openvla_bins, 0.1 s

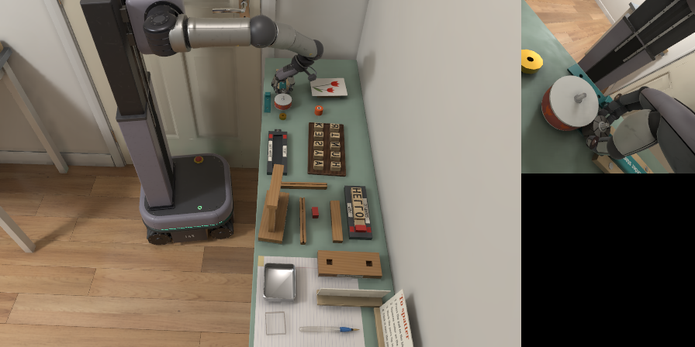R 86 -313 1576, 0 62 79, -100 -3 2, 26, tips 13 18 105, 20 57 105, 5 57 105, -8 34 55. Base. Camera 1075, 0 -62 -79

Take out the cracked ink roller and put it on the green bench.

128 128 128 128 128 128 33 128 125 128 128 130 128 129 131 128 128 128 128 128 128 128
